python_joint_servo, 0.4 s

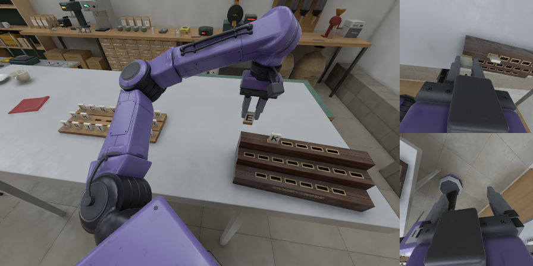R joints 166 52 30 62 8 -157 71, 430 -520 1386, 0 0 -100, -17 -99 0, 94. L joints 118 47 90 95 -14 -140 139, 475 205 1266, -1 1 -100, 55 -84 -1, 29. Torso joints 839. Base. Head 45 46. Camera 107 57 1556, 49 49 -72, 71 -71 0
right.servo_j([2.901, 0.900, 0.526, 1.082, 0.132, -2.733, 1.243])
right.gripper.move(0.094)
left.servo_j([2.067, 0.813, 1.569, 1.665, -0.241, -2.440, 2.435])
left.gripper.move(0.029)
torso.move(0.839)
base.move(0.000, 0.000, 0.000)
head.move(0.788, 0.803)

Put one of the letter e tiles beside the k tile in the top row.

right.servo_j([2.901, 0.898, 0.524, 1.080, 0.136, -2.734, 1.244])
left.servo_j([2.002, 0.454, 1.601, 1.326, -0.331, -2.390, 2.403])
left.gripper.move(0.014)
head.move(0.785, 0.801)
